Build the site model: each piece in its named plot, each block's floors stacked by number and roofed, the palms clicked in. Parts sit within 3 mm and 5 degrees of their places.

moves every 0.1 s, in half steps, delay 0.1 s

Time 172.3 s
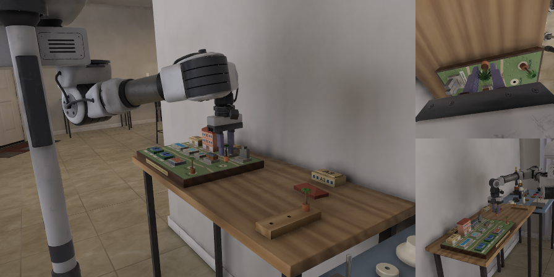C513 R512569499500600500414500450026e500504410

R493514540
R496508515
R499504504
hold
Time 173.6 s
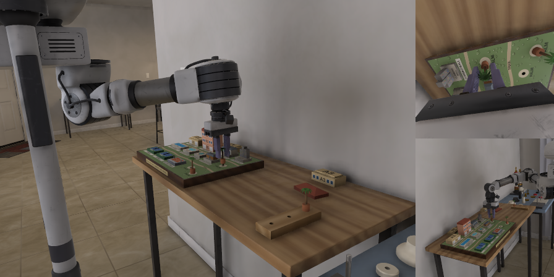C513 R510574509501600500414501449026e505506419

R500514500
R500510500
hold
R500506500
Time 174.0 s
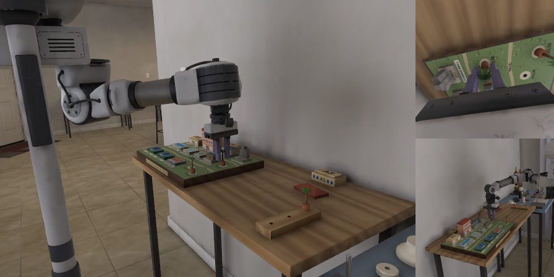C513 R510577509502600500414502450026e505507419

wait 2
R500508500
R500512500
R500518500
R500524500
R500528500
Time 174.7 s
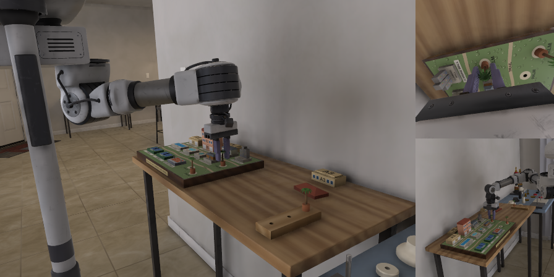C513 R510577509502600501414502450026e505508419

R500532500
R500534500
hold
hold
R500526500
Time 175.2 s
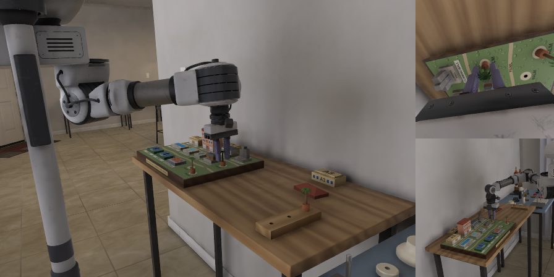C513 R510577509503600501414503450025e505508419

R500518500
R499510502
R499502502
R499500502
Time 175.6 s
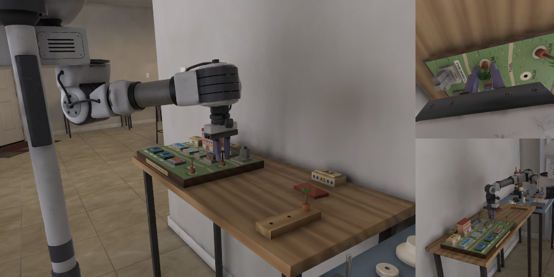C513 R510577509502600501414502450025e505508419

R499496502e500492503
Re501490506
hold
hold
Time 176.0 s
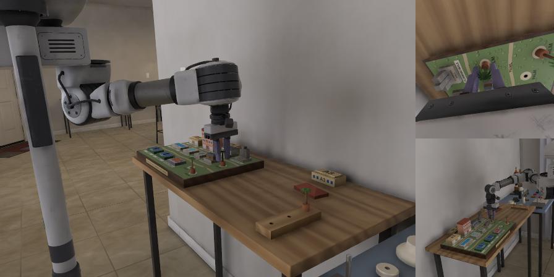C513 R510577509502600501414502450026e505507419

hold
R499496502499500502511
hold
hold
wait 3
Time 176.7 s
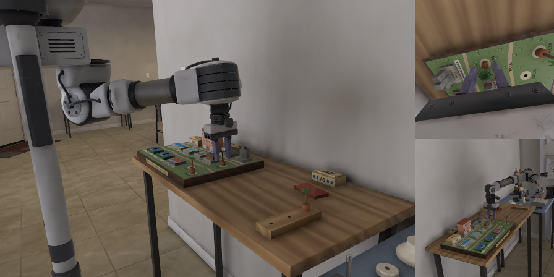C513 R510576509502600501414502450037e505507419

R501496498
R501490498
R500474500
R499452502
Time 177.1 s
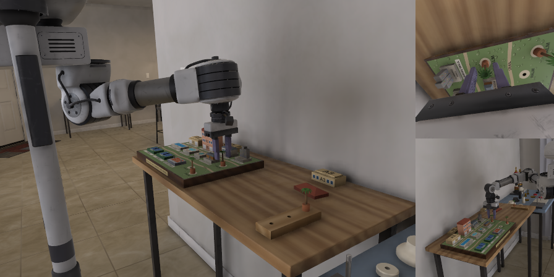C513 R510575509502600500414502450037e505506419

R502436511
R506430529497498500500e504462531
R510436550496498499522e511460556
R513444570497496498500e515468576
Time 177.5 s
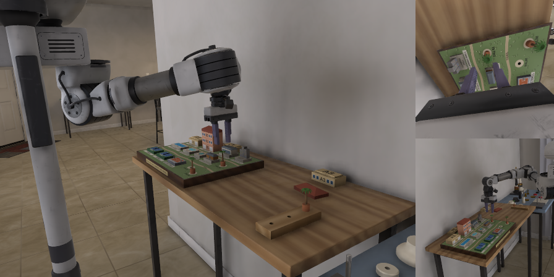C513 R511561514502600499414501449037e505500422

R515458584495496496500e516476592
R516476592494496498500e514484605
R519488599494496498500
R520494600495496496500
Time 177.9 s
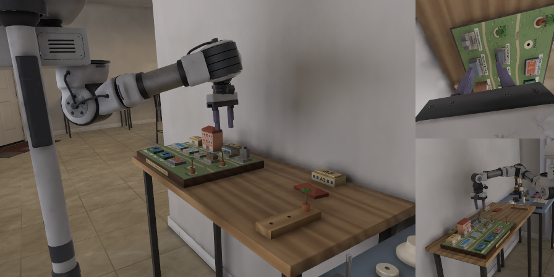C513 R514553532503600495416500446056e508495441

R517500600495496496500
R517502600495494496500
R519502602496494495500e482504611
R520502600496496495500e473504610
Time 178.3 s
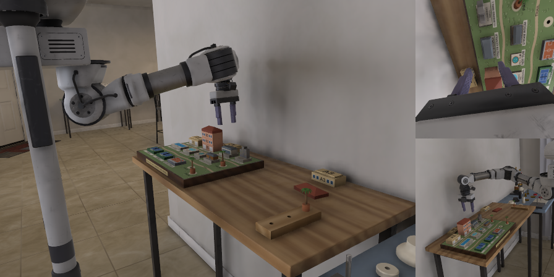C513 R517552554505599491418499443059e508496466

R520502597496496495500e466512612
R519508594495496496500e456518612
R518518583495496496500e452518604
R514530568498496496500e458526586
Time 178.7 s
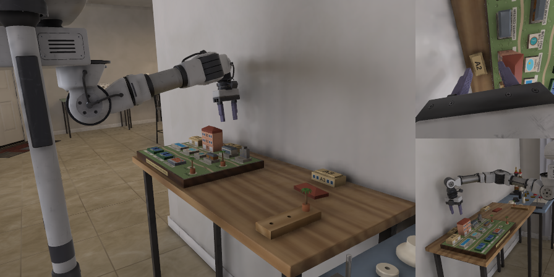C513 R521553575507599488419499441059e500498491

R511544548498498496500
R507556528
R504562511
R503564502
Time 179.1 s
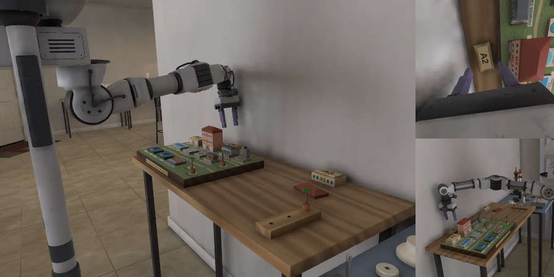C513 R523563585509599486420499440059e492505505

R502560501
R500556500
R500542500e501512496
R500524500e500504497
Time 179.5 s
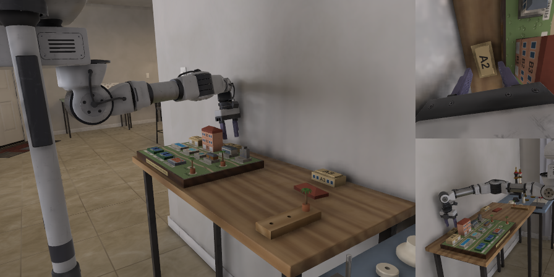C513 R523576585510599486420499440059e493512506

R500510500
hold
R500502500
hold
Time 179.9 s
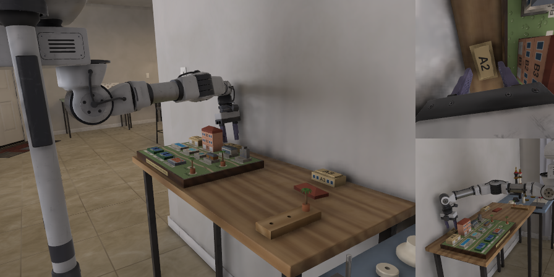C513 R523578585510599486420500440059e493513506

hold
R500504500
R500508500
R500518500
R500528500
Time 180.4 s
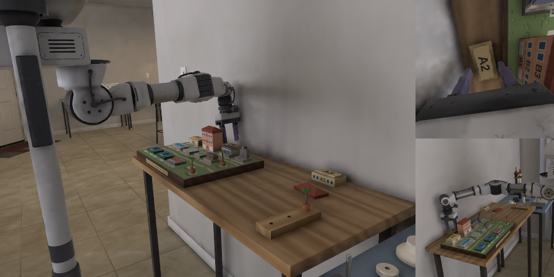C513 R523579585510599486420500440059e493513506

R500532500
R500530500
R500522500
R500512500
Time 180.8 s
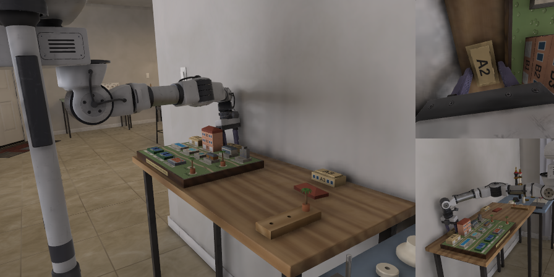C513 R523586585510599486420499440059e492517506

hold
hold
R500500500500500500482
hold
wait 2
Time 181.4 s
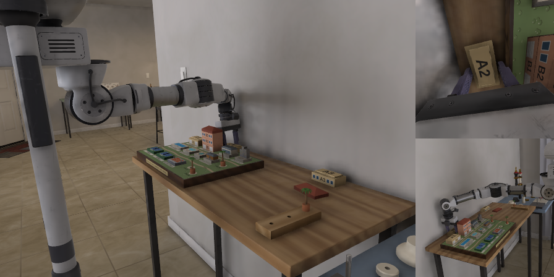C513 R523587585510599486420500440059e492518506

hold
hold
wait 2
R500490500
R500476500
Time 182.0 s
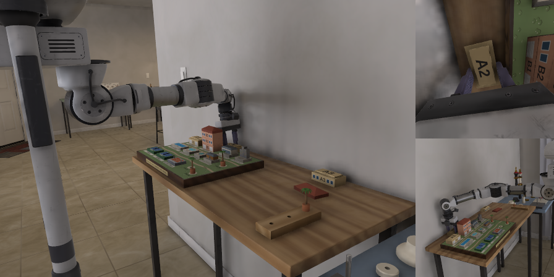C513 R523587585510599486420499440049e492518506

R501452498
R500432500500498500500e501458496
R496424502500490500500
R490422503500478500500
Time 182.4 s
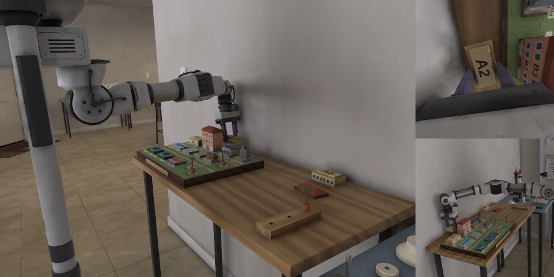C513 R523575585510599487421500439049e493512505

R484422505500460500500
R477422508500442500500
R470424510500428500500e506456479
R469428512499422502500e502456481
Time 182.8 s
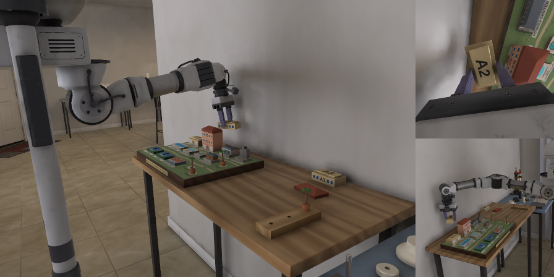C513 R519558586514599492447500415049e494503502

R469446512499422502500e503468482
R467470510500422500500e509484482
R467488510500422500500e512496481
R467496510500422500500e512502484
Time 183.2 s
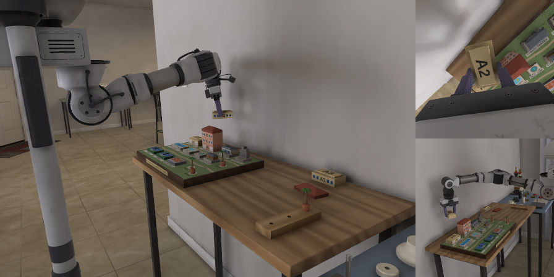C513 R512548588517599501504500400049e495496498

R469500512500422500500e510502483
R469500512500422500500e510506487
R466500512499422502500e507510490
R466500512499422502500e506512492
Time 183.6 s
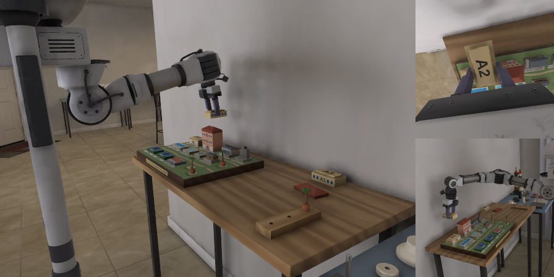C513 R504548591513599511560500420049e498497495

R466500509500422500500e506510492
R467500510500422500500e504510495
R466502512500422500500e502514501
R466508512500422500500e501518506
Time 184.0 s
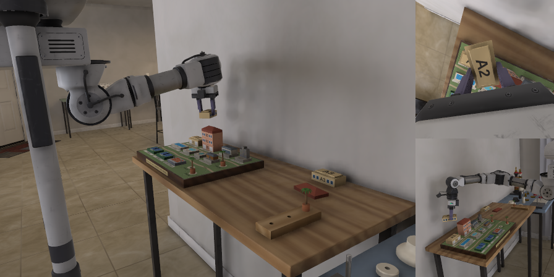C513 R497548593505599516594501467049e499499493

R464524511500422500500e500526510
R467542510500422500500e499532512
R471556508500428500500
R475564506500440500500
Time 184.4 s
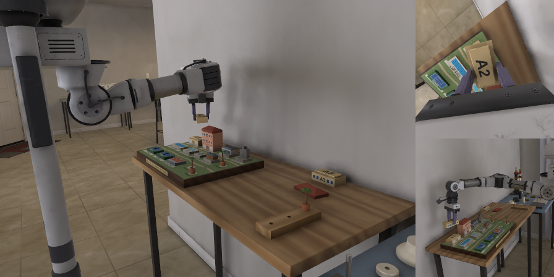C513 R490553595496598517598501519049e499505495

R482562504500460500500
R490556503500478500500
R496538502
R500518500501498498500
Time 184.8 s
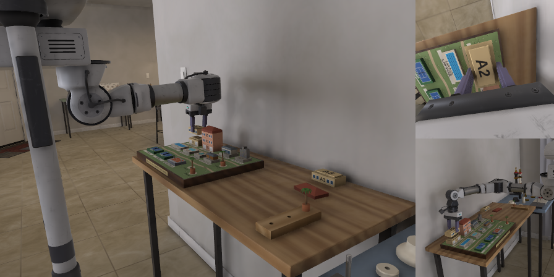C513 R486568596491598515587501550049e498514497

R500506500
hold
hold
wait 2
R500500500
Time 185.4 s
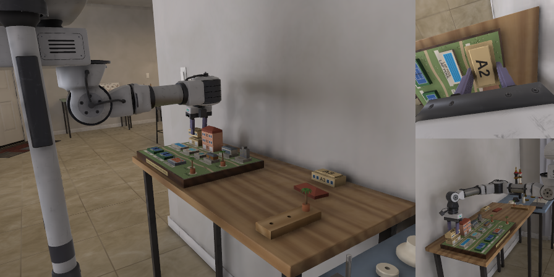C513 R486569596491598515587500550049e499515497

R500504500
R501510498e501500498
R501512498e501502498
R500512500e500504500
R500512500e500506500
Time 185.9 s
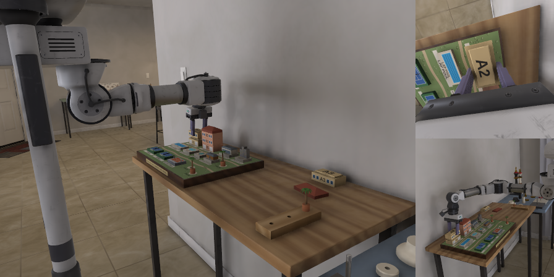C513 R486571596491598515587500550049e499515497

R500510500e500504500
R500506500e500500500
R500502500
R500502500
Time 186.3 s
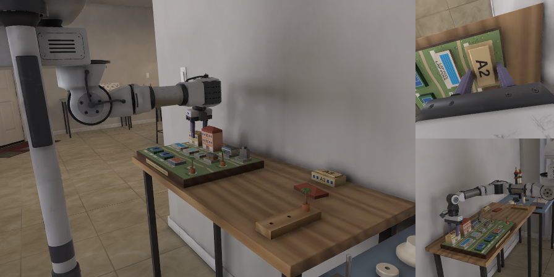C513 R486573596491598515587500550049e499516497

hold
hold
R500502500500500500510
hold
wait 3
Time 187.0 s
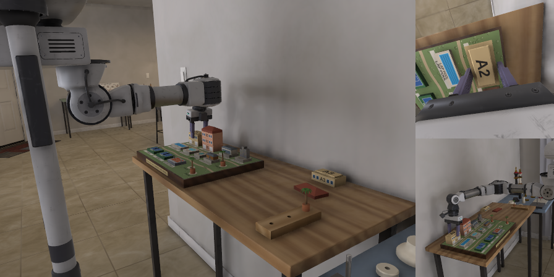C513 R486574596491598515587500550059e499516497

hold
R500494500
R500484500
R501466498
R504448495500502500500
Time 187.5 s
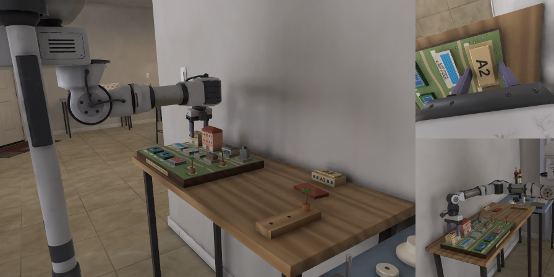C513 R486572596491598515587500550059e499516497

R516436482500508500540
R531430466500514500500e516462465
R545436449500520500500e523462450
R555448436500524500500e526470435
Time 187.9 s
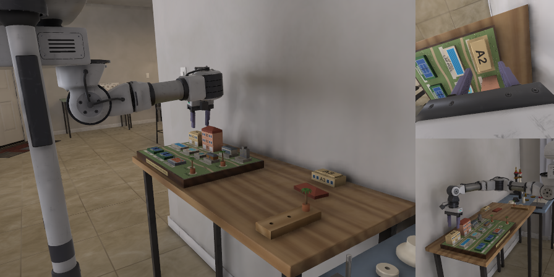C513 R490559592492598516589500545059e501509493

R562466427499526502500e527478428
R565482423499528502500
R566494425500530500500
R567500423500530500500e519500424
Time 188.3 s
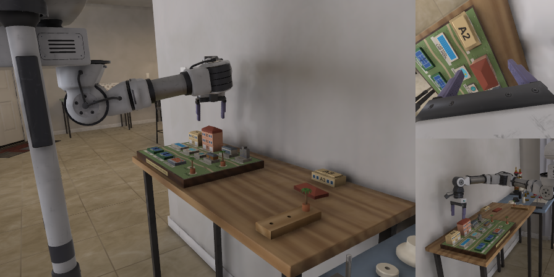C513 R503551577495598517596500526099e507505477

R566500422499530502500e513492425
R566500422499530502500
R567500423500530500500
R567500423500530500500e503496432
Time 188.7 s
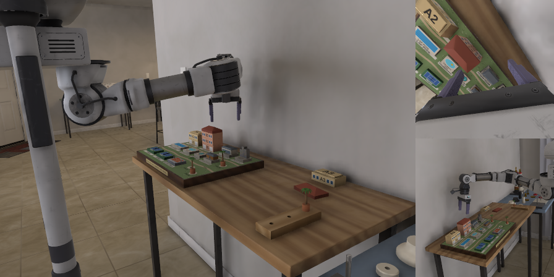C513 R518551560499598518600501503099e510504460

R567500423500530500500
R566500422498528499500
R566502422498528499500e496498442
R567506423500530500500e495498446
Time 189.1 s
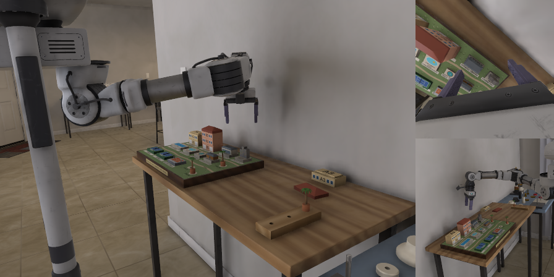C513 R531550545503598518599500483099e510504445

R567510423500530500500e494504448
R566518422500530500500e493506452
R565526423500530500500
R566530425500530500500
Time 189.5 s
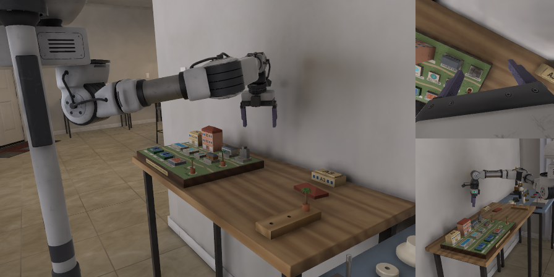C513 R548553526507598517591500459099e509505433

R566536425500528500500e494516465
R566540425500528500500e492514467
R563540425500530500500
R563540425500530500500
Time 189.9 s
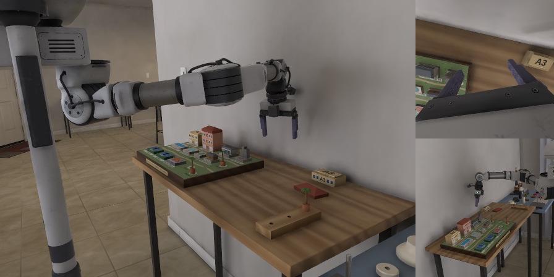C513 R562560510510598515580501440099e507509425

R563540425498528499500
R563542425498528499500e497514488
R563540425500528500500
R564536428500528500500
